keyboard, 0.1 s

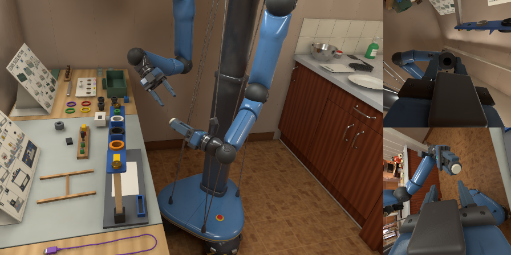R -55 515 1059, 63 54 -55, -73 65 -21, 51. L -5 585 975, -81 -14 57, -46 -45 -77, 39. Base. Camera 813, 4 52 85, 100 -8 0

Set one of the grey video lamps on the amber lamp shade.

R> a6 f1 s3 j1 L> a8 r3 s8 k4 e1 l2 x39
